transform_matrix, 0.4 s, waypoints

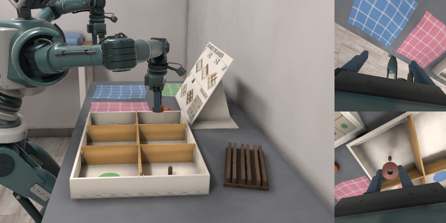R 418 -271 904, 0 0 -100, -49 -87 0, 40. L 345 234 1025, 0 0 -100, 0 -100 0, 110. Base. Camera -98 -1457 1321, 40 86 -32, 91 -42 2
right matrix: 0.871 -0.490 0.005 0.418 -0.491 -0.871 0.003 -0.271 0.003 -0.005 -1.000 0.904; gripper: 0.040
left matrix: 1.000 0.001 0.000 0.345 0.001 -1.000 0.000 0.234 0.000 0.000 -1.000 1.025; gripper: 0.110
base: 0.000 0.000 0.000

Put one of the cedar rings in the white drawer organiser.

right matrix: 0.871 -0.491 0.004 0.426 -0.491 -0.871 0.004 -0.276 0.002 -0.005 -1.000 0.867; gripper: 0.034
